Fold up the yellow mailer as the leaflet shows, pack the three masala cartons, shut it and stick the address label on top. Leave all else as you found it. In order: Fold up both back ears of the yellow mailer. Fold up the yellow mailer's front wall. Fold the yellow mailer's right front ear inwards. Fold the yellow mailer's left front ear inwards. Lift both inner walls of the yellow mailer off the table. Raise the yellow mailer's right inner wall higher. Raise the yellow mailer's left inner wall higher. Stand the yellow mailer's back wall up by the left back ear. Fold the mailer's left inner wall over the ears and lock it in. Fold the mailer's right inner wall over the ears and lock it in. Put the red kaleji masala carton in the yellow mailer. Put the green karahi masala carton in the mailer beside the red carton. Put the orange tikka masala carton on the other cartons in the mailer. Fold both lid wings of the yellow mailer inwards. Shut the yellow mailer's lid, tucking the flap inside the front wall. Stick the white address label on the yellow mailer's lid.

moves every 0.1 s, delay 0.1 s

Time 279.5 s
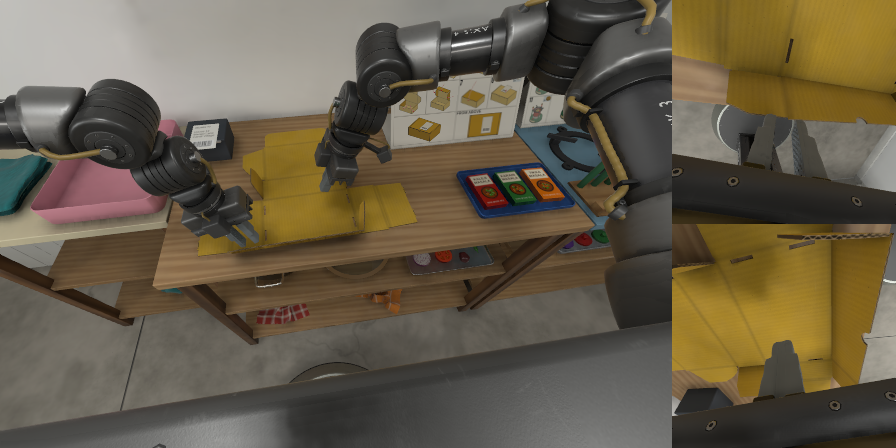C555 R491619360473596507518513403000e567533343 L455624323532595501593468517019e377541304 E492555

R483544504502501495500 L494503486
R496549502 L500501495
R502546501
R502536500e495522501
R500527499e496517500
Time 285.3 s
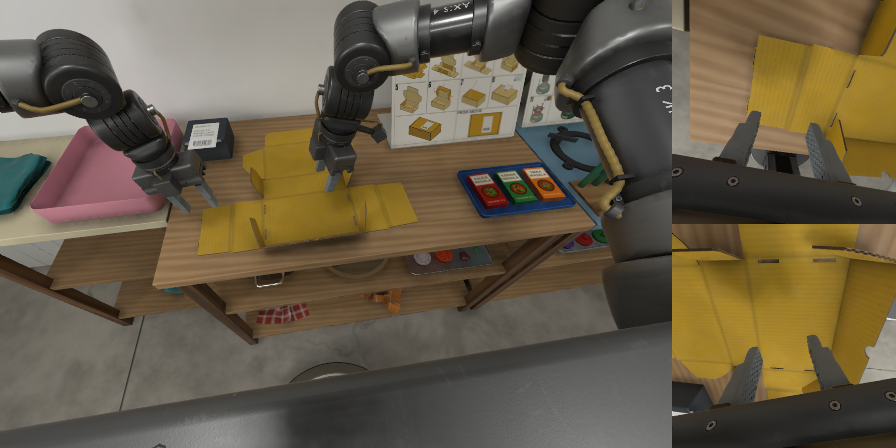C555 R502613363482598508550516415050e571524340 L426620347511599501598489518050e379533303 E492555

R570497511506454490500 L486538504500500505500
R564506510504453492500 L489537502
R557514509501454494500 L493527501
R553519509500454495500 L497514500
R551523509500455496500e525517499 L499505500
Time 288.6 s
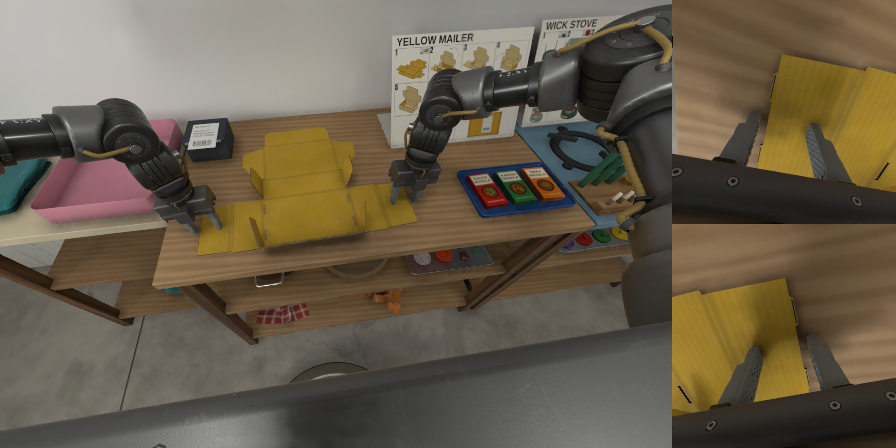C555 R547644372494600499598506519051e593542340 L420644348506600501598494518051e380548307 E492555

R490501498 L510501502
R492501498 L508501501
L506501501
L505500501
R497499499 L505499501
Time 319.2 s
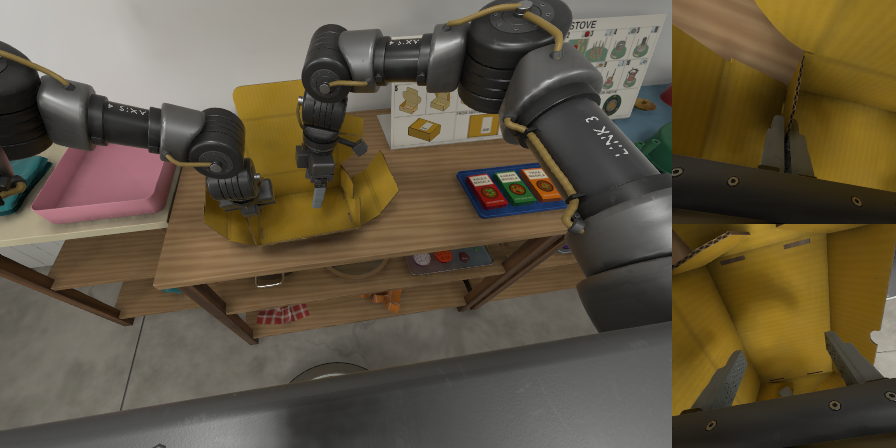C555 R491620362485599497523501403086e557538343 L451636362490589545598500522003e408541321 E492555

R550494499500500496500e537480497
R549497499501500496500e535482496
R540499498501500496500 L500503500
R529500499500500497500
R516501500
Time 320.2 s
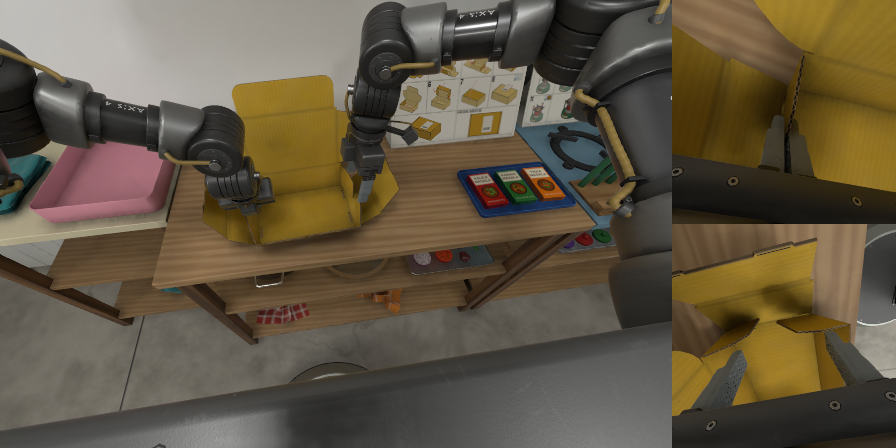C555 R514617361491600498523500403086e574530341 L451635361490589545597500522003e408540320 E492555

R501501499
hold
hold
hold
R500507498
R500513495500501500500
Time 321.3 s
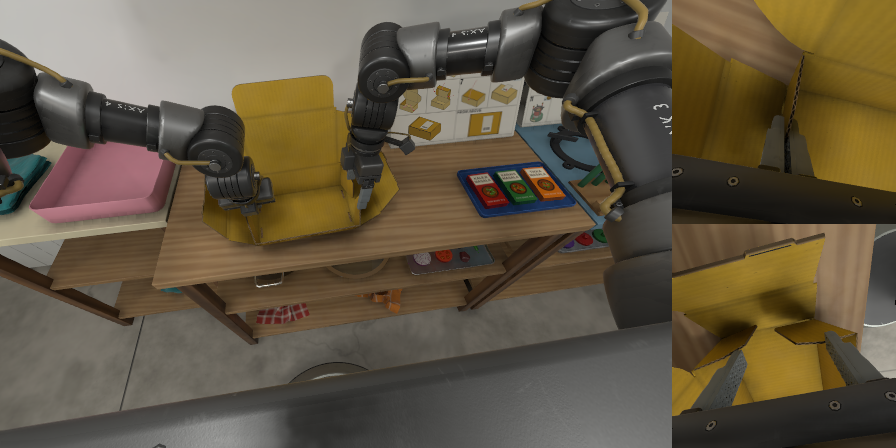C555 R513623363491600497522499403086e573535343 L451635362490589545597500522003e408540321 E492555

R496508514
R496510513
R495511510
R494511507
R493511507
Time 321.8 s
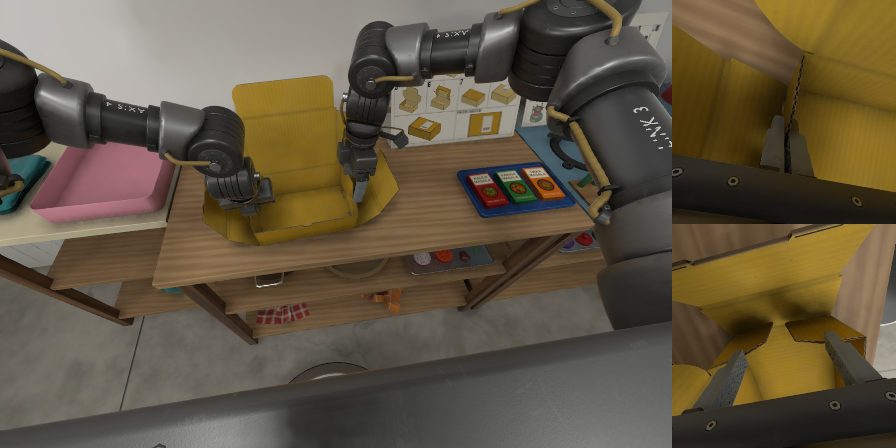C554 R511625368491600498522500402085e569536344 L451636362490589544597500523003e408540321 E492555

R494512505
R497511504
hold
hold
hold
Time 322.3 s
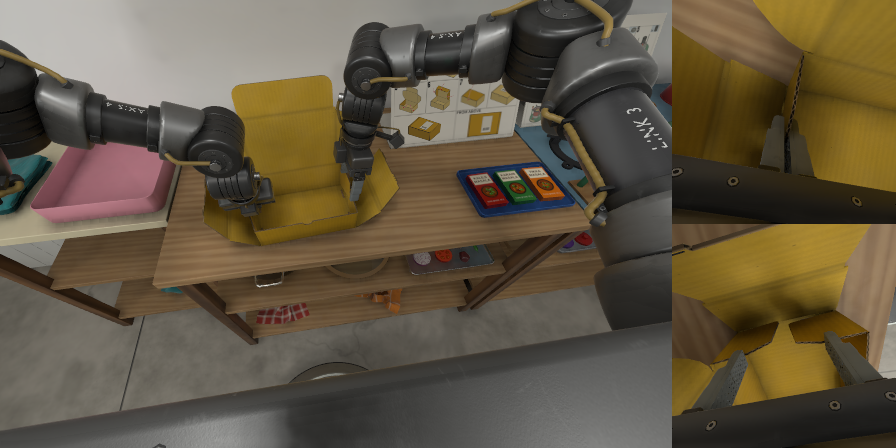C554 R510625369491600499522501402085e567537344 L451635362490589545597500523003e408540321 E492555

hold
R498512500499500499475
R497514499
R497514498
R499511498498500500500
hold
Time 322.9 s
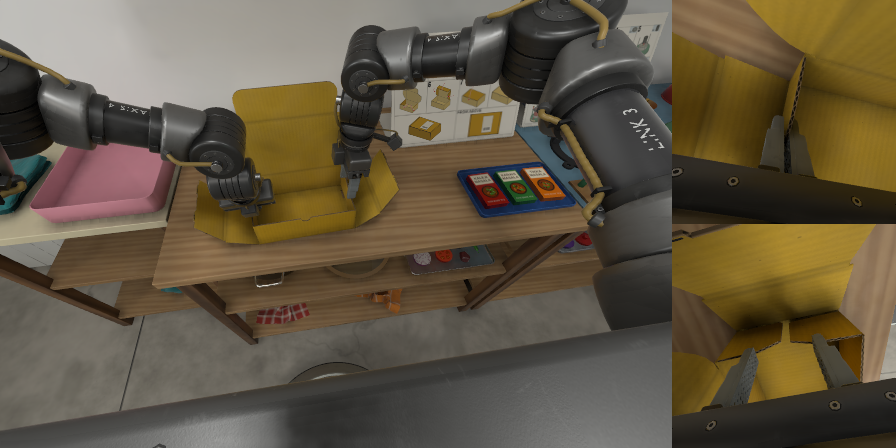C555 R509626369492600500522502402060e567537343 L451636361490589544598500522003e408541321 E492555

hold
hold
R500509499498500500507 L500500501500500499528
hold
hold
R502510499498500499500 L500501501
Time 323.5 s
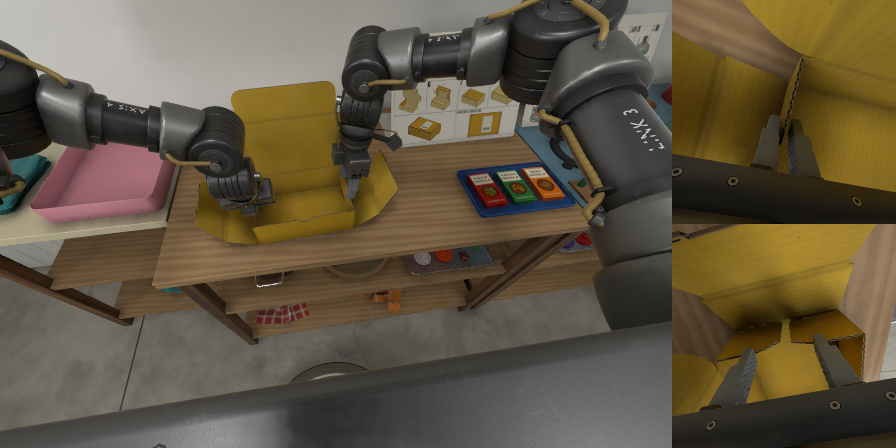C555 R508626369491600500521502402066e567537344 L451636362490589544597500522025e408540321 E492555

hold
hold
L500500501
L500491500499500500500
L500480499498500499500
L501464498496500498500e495470493
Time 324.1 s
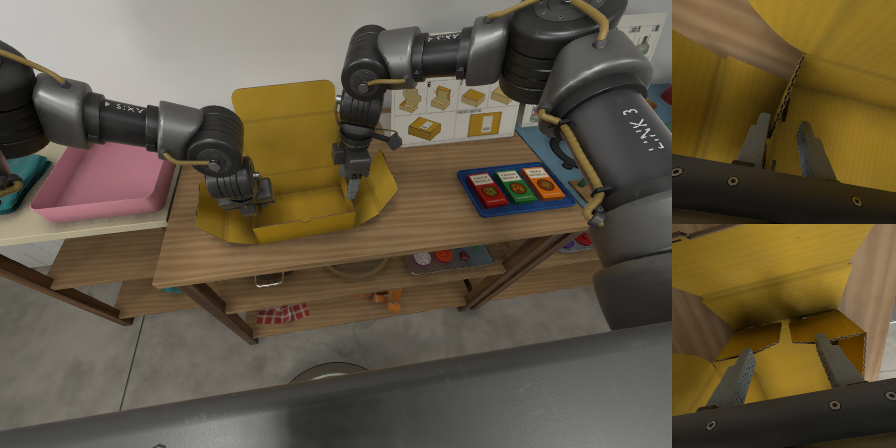C555 R509626369491600499521501402066e567537344 L451633361490589544597500522031e407538320 E492555

L502452497495501497500e492461489
L501446497494501497500
L497448496494501496500
L479461496495501491500
L459476496496501486500
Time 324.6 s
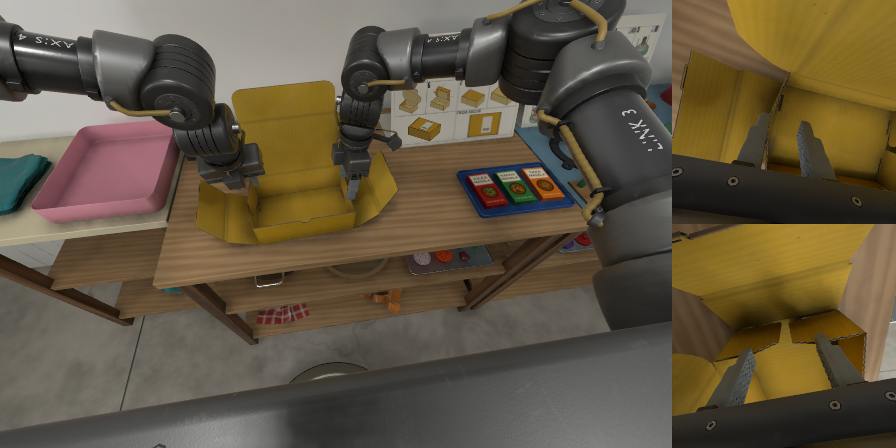C555 R508626369491600499521501402066e566537344 L448608358499593536598493521031e397521312 E492555

L444490496497501483500
R500511499 L440500496499501482500e425521447
L445514497501500481500
L453523499502500481500
L466525500502500485500
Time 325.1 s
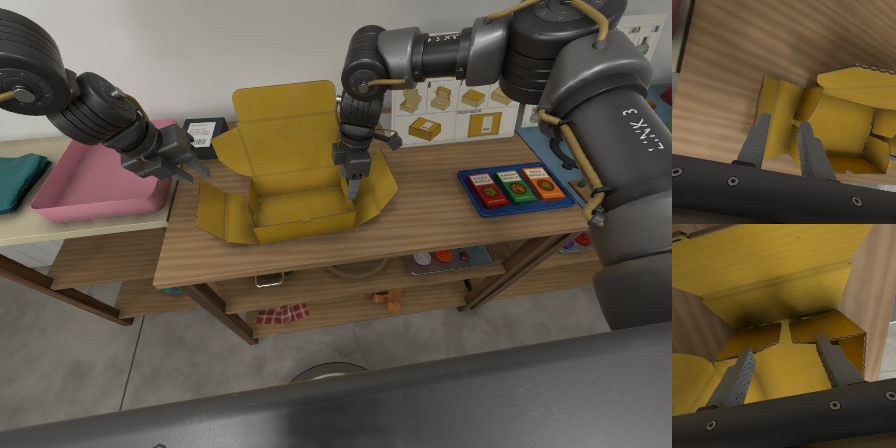C554 R509626369491600499521501402066e567537344 L424608356525590535592466520031e362533287 E492555

L478521501502500490500
L491513501501500495500
hold
hold
hold
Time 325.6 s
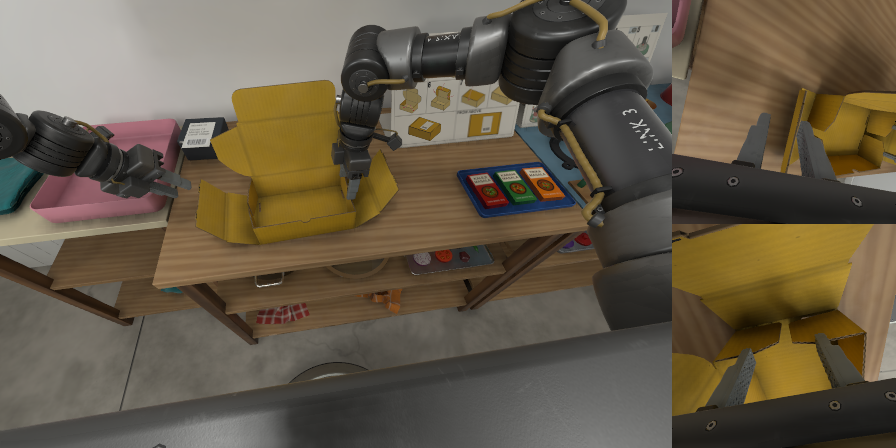C555 R509626369491600499521501402066e567537344 L416615356537586536587454519031e357540281 E492555

hold
hold
hold
L501500501
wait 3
L497510503500500499519
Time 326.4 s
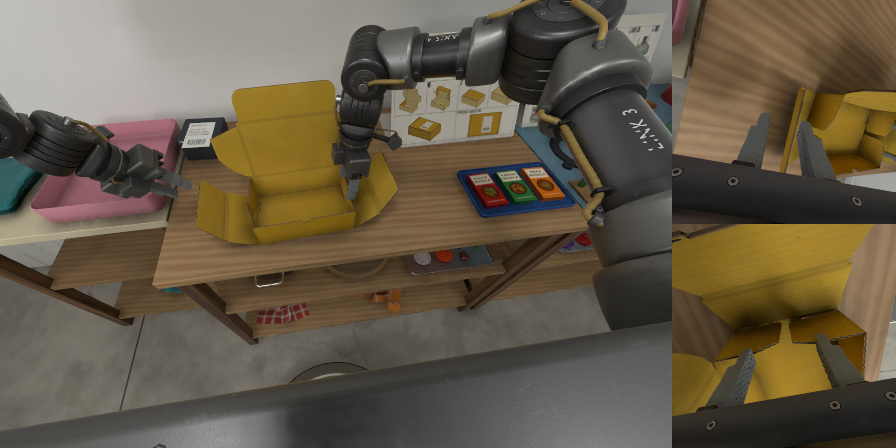C555 R509626369491600499521501402066e567537344 L416614355537586536587455519031e357540281 E492555

L495521505
L500532507500501499500
L509537509501500499500
L522532510503499500500e508517515
L531523510504498500500e513513519
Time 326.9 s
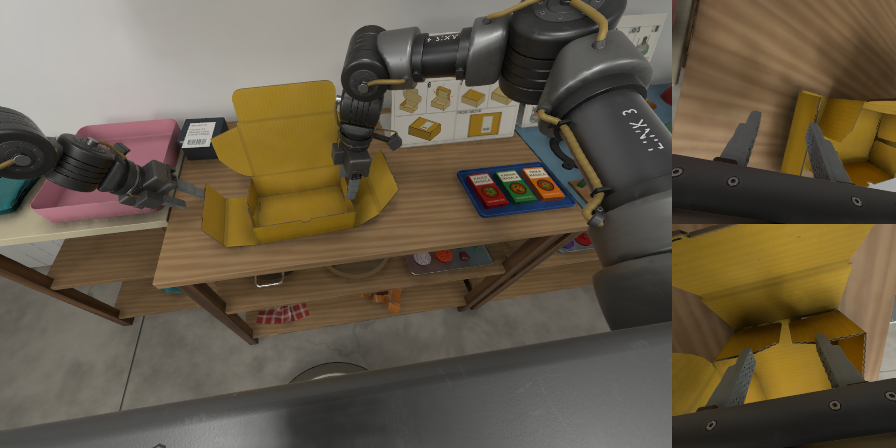C554 R509626369491600499521501402066e567537344 L419628358538584538586453518050e359548285 E492555

L536505510504498501500e514504520
L536496509503497502500e516496520
R502511500 L539488510504497502500
L539484510505497502500
L540487510506497503500
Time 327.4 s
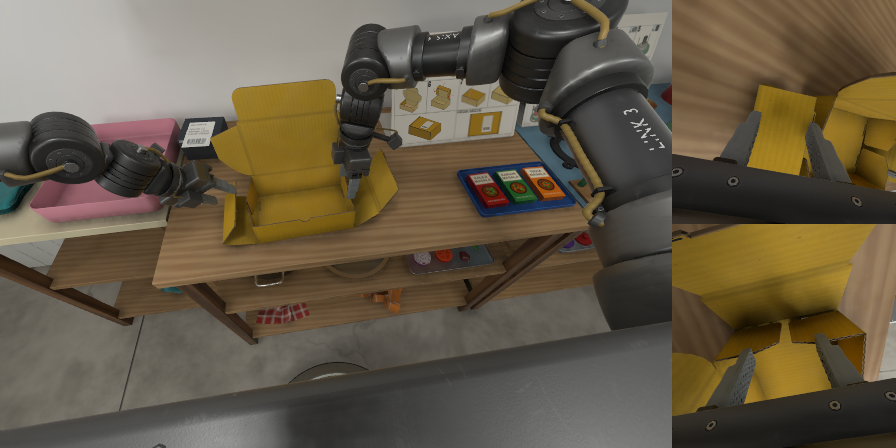C555 R509625369491600499521501402066e567537344 L438624363535581547586453518050e367547295 E492555

L538495509506497504500
L531502507505497505500
L522507506502498507500
L517515505500498514500
L516525504498499522500
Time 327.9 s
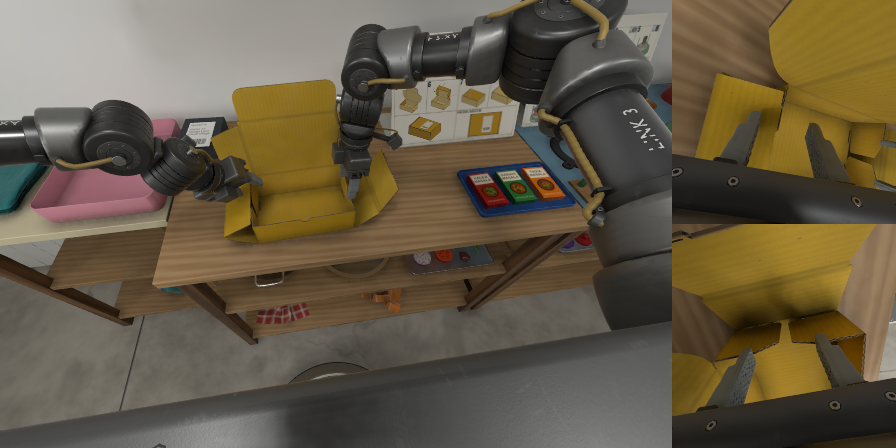C554 R509625369491600499521501402066e567537344 L451623366521581555591463519050e382544309 E492555

L514535504495500526500e572495540
L509542503493501525500e568504532
R502511502 L501546501493501516500e542517519
R500504506499500500500 L500503506500500495500e489502496 B500500500
hold
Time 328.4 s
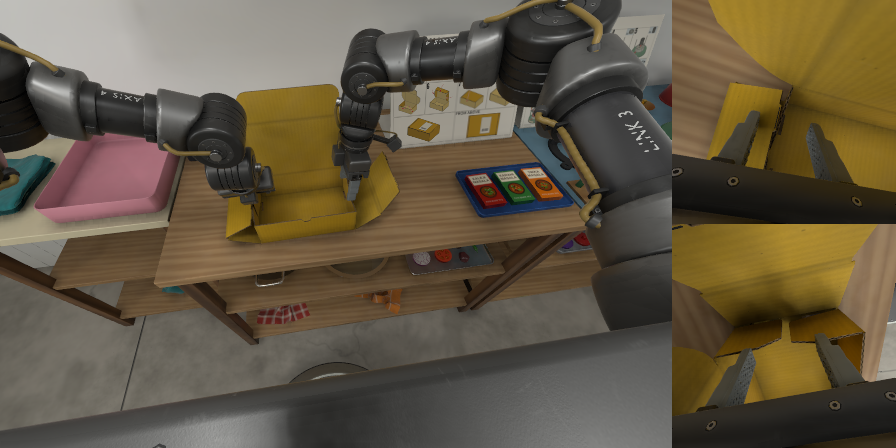C555 R509625369491600499521501402067e566537344 L452633366489586550598500521050e409540321 E492555

B500500501
R499504499 L497467503505499490500
R499504498 L497466501
L497482502502499495500
hold
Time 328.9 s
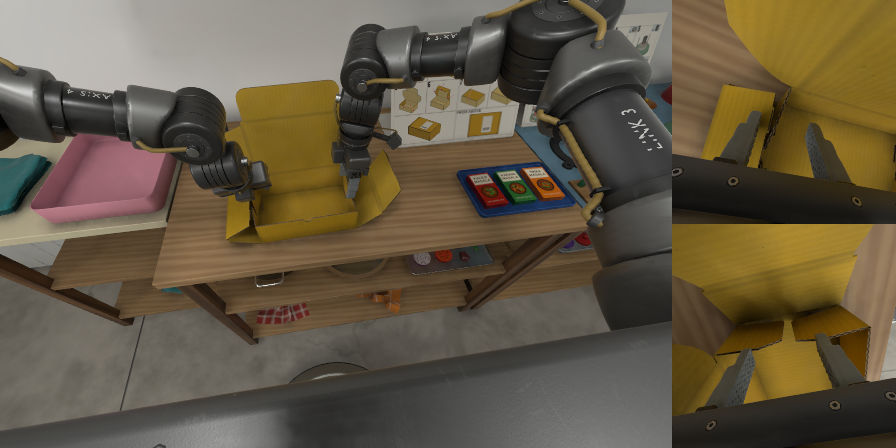C555 R508626370491600499521501402067e566537344 L452626367497584554597490522050e401538318 E492555

R501505500 L501502502
hold
hold
L501501501
R502504500 L502501501500501500500
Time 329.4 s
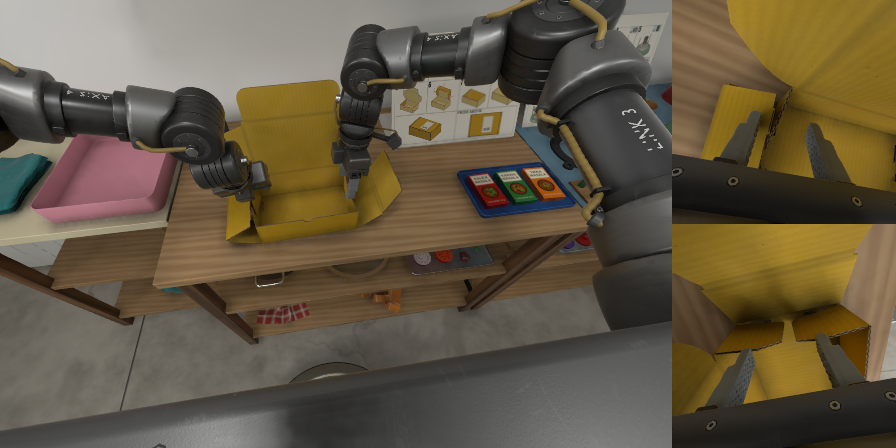C555 R508626369491600500521501402067e566537343 L452626367497585553597490522050e401538318 E492555

L501498500
L500491496
L500482492
L500475488499500500500
L499470487
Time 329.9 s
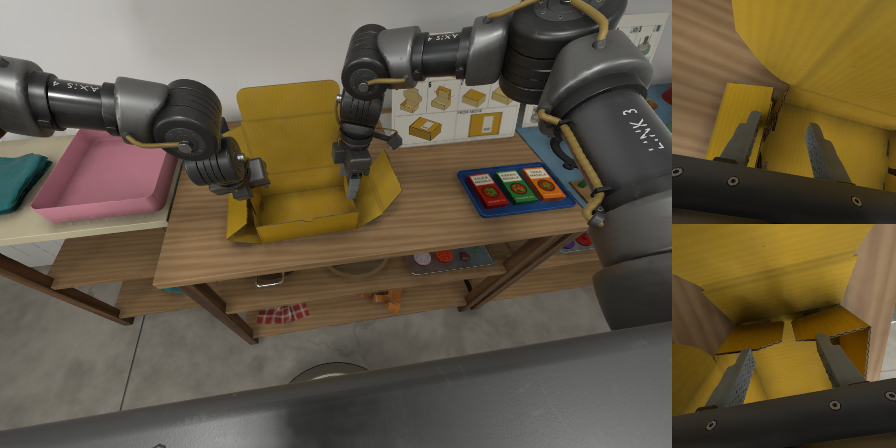C555 R509626369491600499521501402067e567537343 L452619363498585553597489521050e400533316 E492555

L496467487498500498500
L491465489497500494500
L484465491495501489500e457482471
L475471492495502484500e440494460
L466485493496503478500
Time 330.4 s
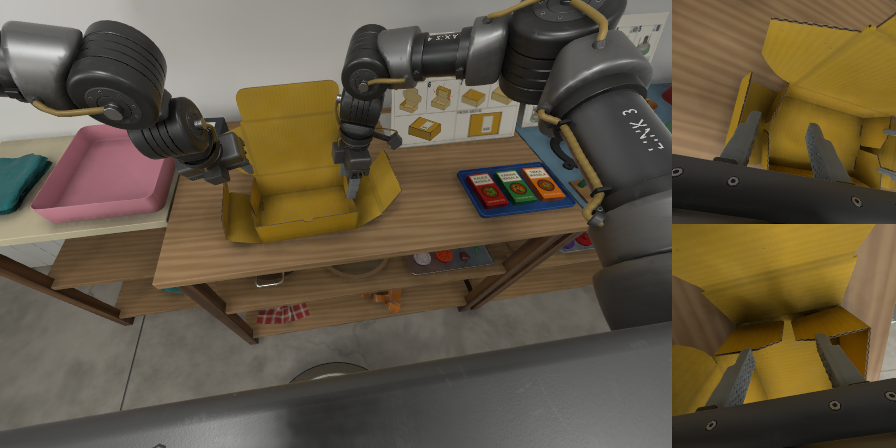C555 R509626369491600499521501402067e566537343 L444601357514587548594474520050e384524305 E492555

L461500494497504474500
L460511495499504471500
L466515496501504471500
L475515497502503476500
R500504500 L484512499502502484500
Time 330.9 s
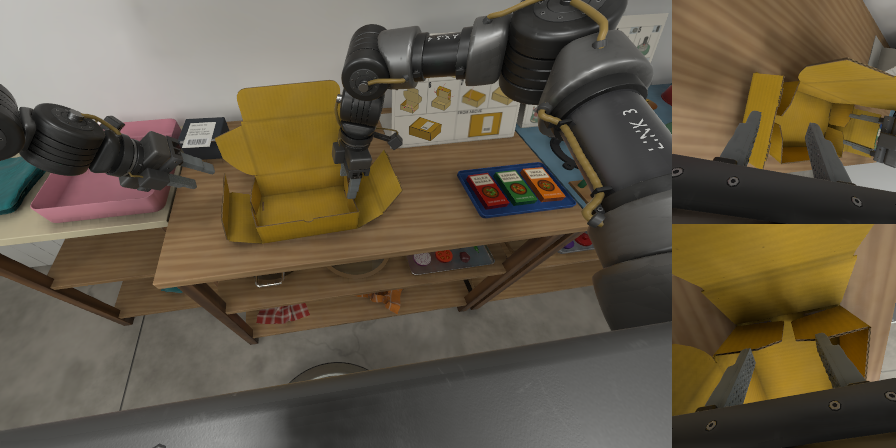C555 R509626369491600499521501402067e567537343 L429606355551573545577438515050e355545277 E492555

L492507500501500492500
hold
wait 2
L500501501
hold
L499501500
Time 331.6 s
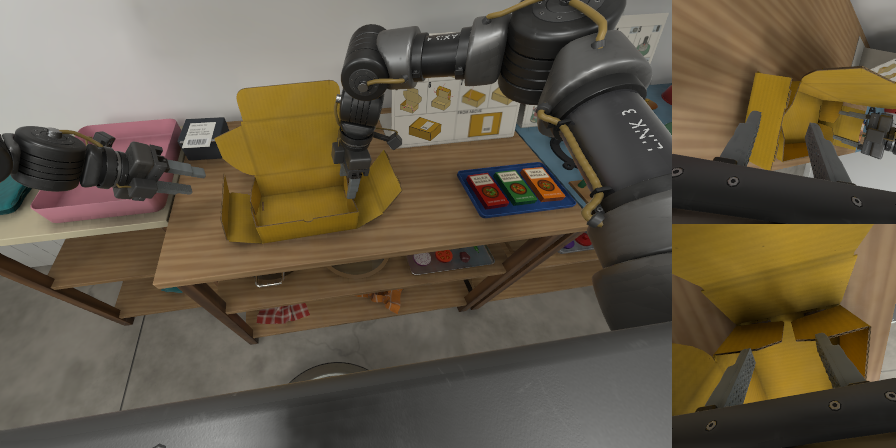C555 R509626369491600499521501402067e567537343 L427607354556569546572432515050e352548273 E492555

hold
hold
hold
L500509503499501500500
L500519505499502500500
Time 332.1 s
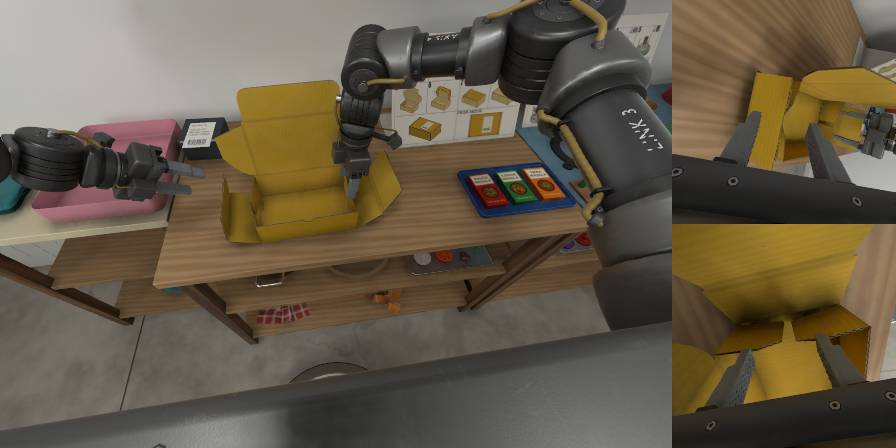C555 R509626369491600499521501402067e566537343 L427608354556569545572432515050e352549273 E492555

L500531508498502500500e505509512
L500537510498503500500
L500534509498502501500
L501528506498501501500
L506520505499501500500
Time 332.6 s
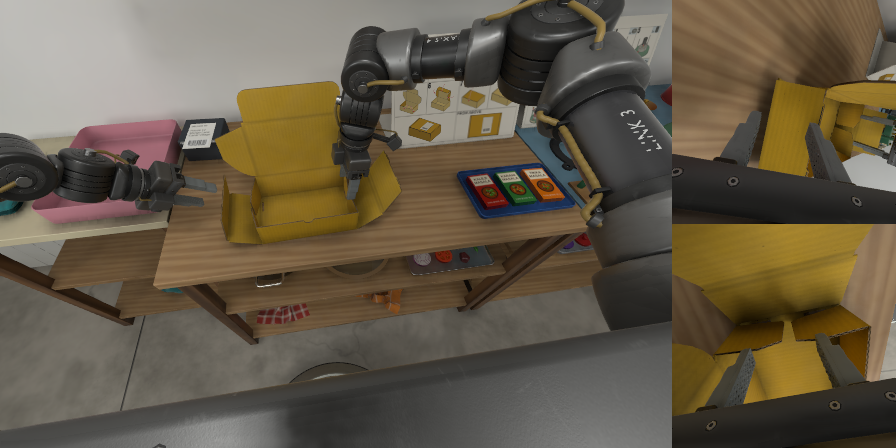C555 R509626369491600499521501402067e567538343 L427624358557571541573433514050e355555279 E492555

L513518504
L516517504
L517517504
L516515503
L515512503
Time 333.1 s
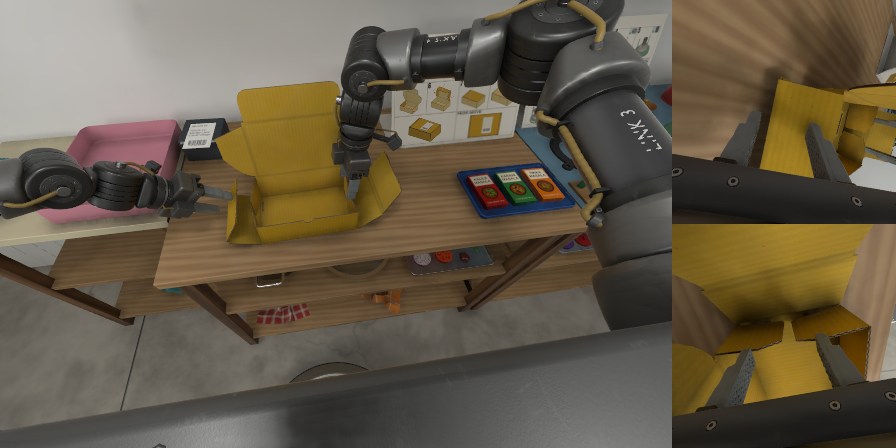C555 R509626369491600499521501402067e567538343 L434633360558571540573433514050e359561285 E492555

L513508503
L512504503
L509501502
L507499502
L506496502501499501500
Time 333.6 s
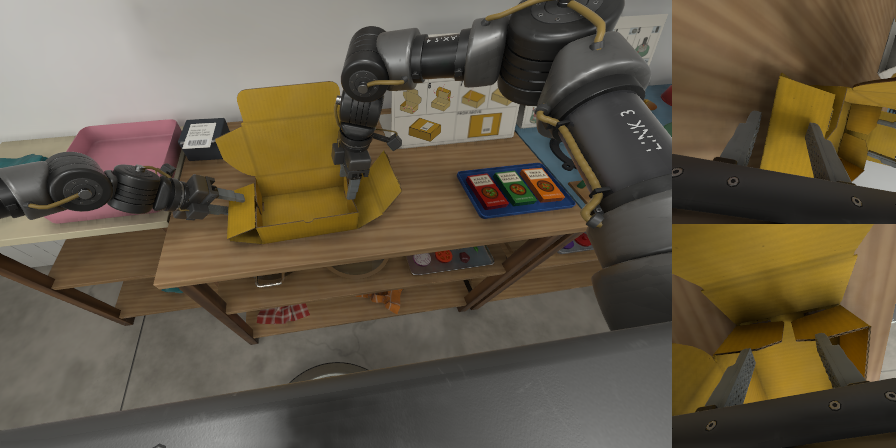C555 R509626369491600499521501402067e567538343 L439634361558571541573433514050e362562288 E492555

L506492502
L507490502501499500500
L508489502
L509489502501499501500
L509490502501499502500
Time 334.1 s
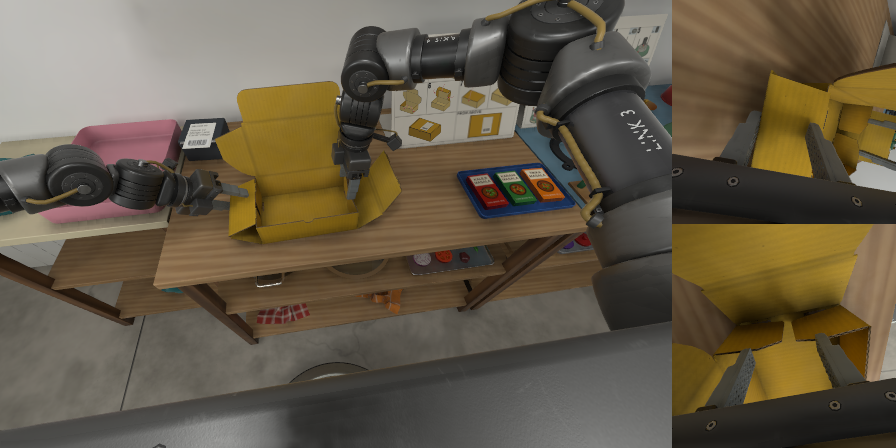C555 R509626369491600499521501402067e567538343 L443629361556571543573433514050e363560289 E492555

L506494502e503492505
hold
hold
hold
hold
L506497503501499503500
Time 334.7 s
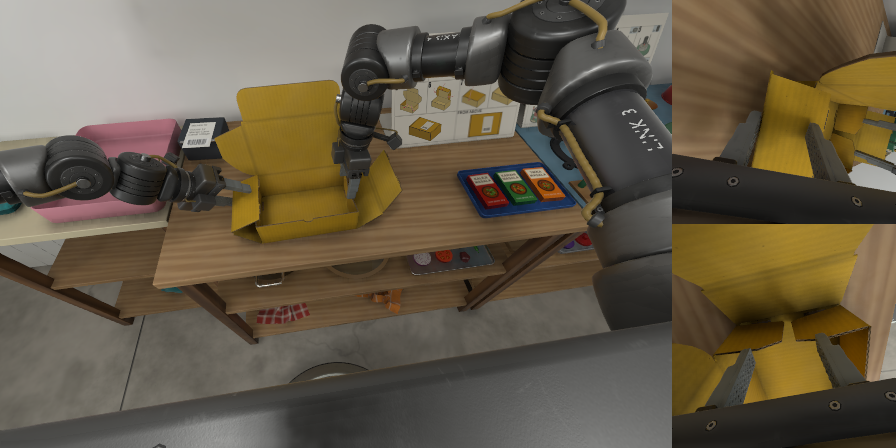C555 R509626369491600499521501402067e567537343 L444627362555571544574434514050e363557291 E492555

L511493505502497505500
L516492507503496508500
L517493508504496510500
L519496508504496512500
L517499508504496513500
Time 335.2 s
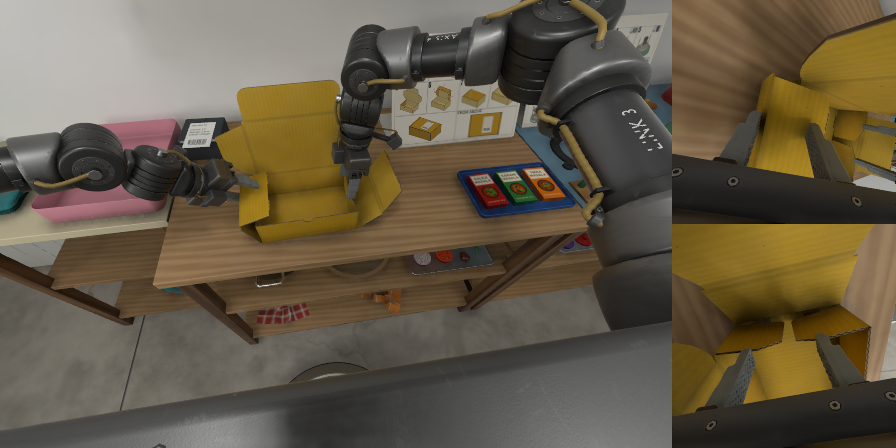C555 R509626369491600499521501402067e567537343 L450624364544575550581443515050e371553299 E492555

L515503507503497514500
L511506505502497515500
L507513503500498519500
L504518502498499522500
L502521501497500523500
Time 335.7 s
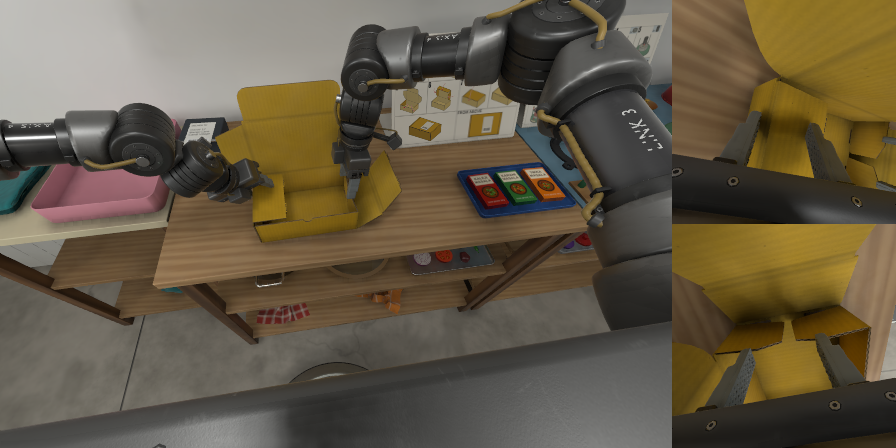C555 R509626369491600499521501402067e567537343 L456627366519582554593467517050e390547313 E492555

L499520501497500521500e551491524
L497518500497500517500e543494518
L494515500497499514500e532501512
L490514499498499509500e516504506
L488511498499500505500e503505502
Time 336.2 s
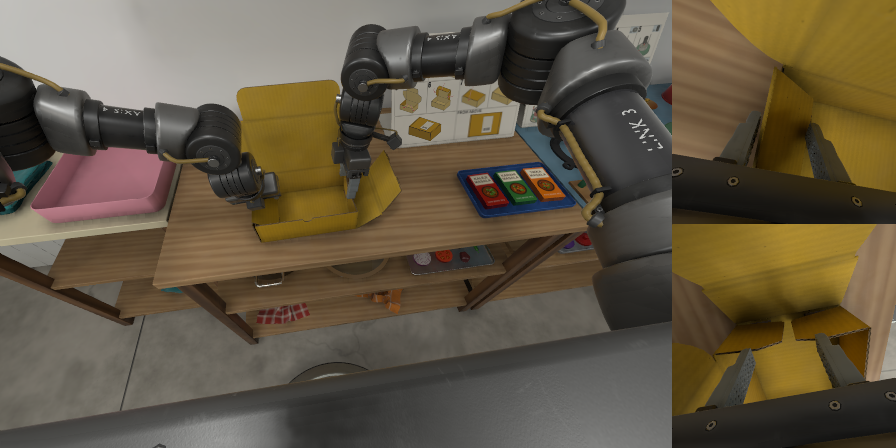C555 R508626369491600499521501402067e566537343 L455635366493587550598497518050e407545321 E492555

L490507499
hold
hold
L498502500
hold
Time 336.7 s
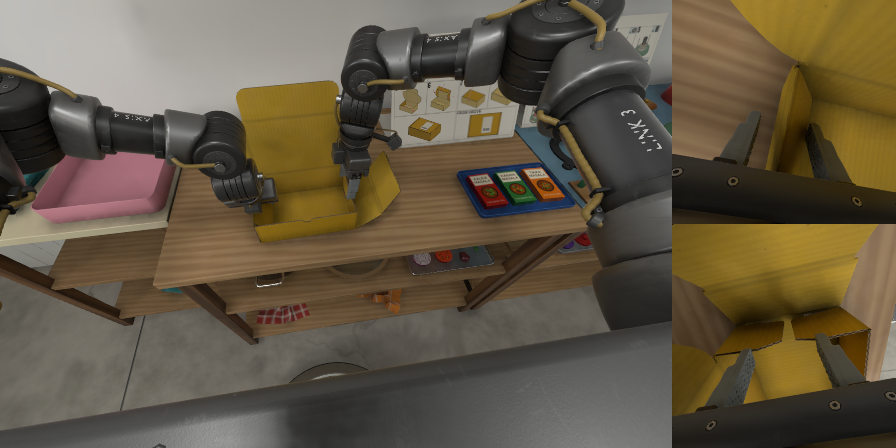C555 R508626369491600499521501402067e566538343 L452638366491587549598500518050e406546321 E492555

L498502500500500501460
L498502500500500501460
L498502500500500500462
R500505499
hold
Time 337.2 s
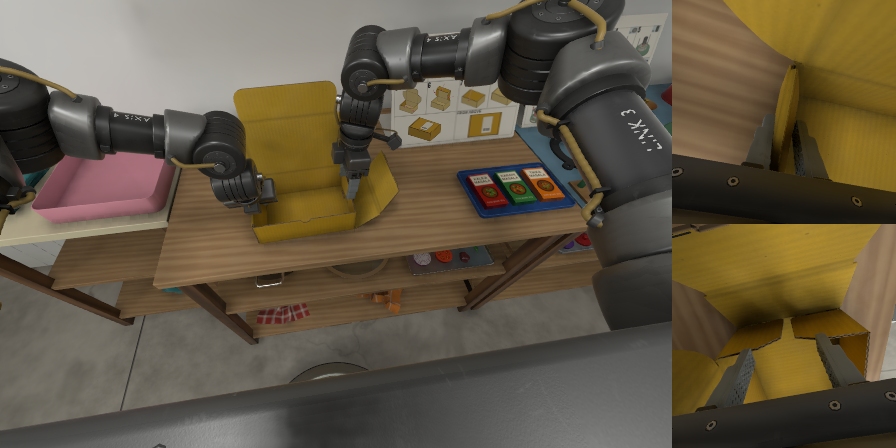C555 R509626369491600500521501402067e567538344 L451638366491587549598500519013e406546321 E492555

R501505500 L503502502
L504504502
L504509502500500500496
R501505500 L503514502
L503519501
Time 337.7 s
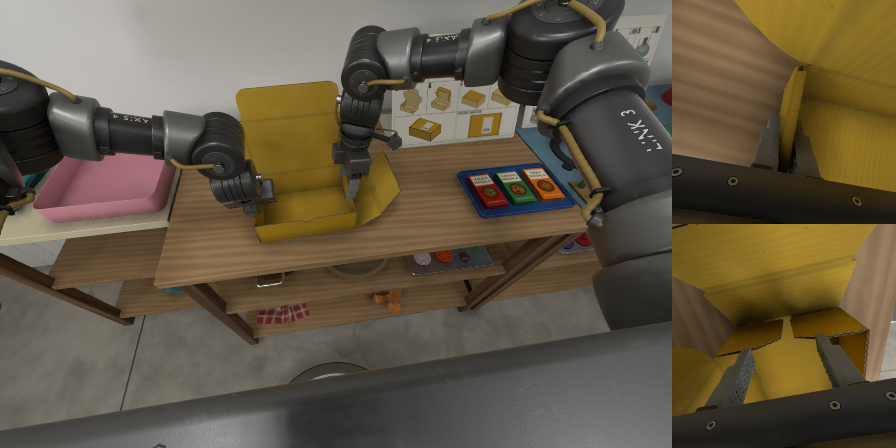C554 R509626370491600500521501402067e567538344 L451638366491586550598500519010e406547321 E492555

L503520501
L504519502
hold
hold
hold
